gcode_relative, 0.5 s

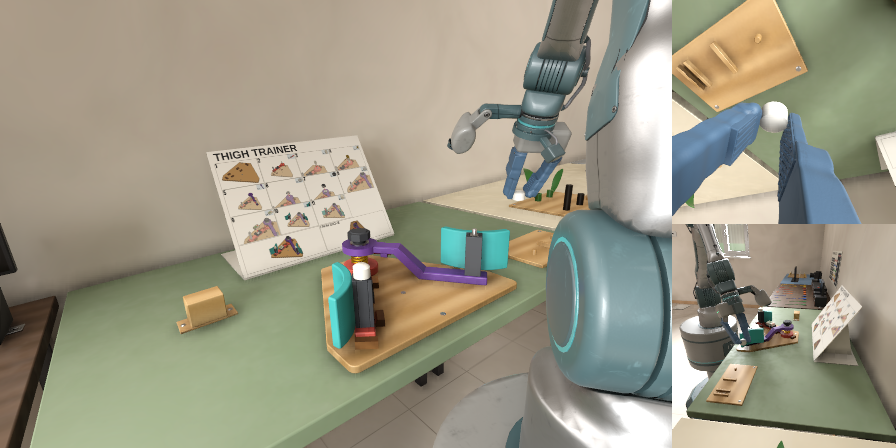R 489 -287 144, 40 -11 -91, 45 89 9, 22. Base. Camera -110 261 321, 93 -24 -29, -27 -96 -7

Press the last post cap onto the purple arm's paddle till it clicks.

G91 G1 X-58.5 Y108.7 Z10.4 A0.2 B-0.1 C3.8 S0.0
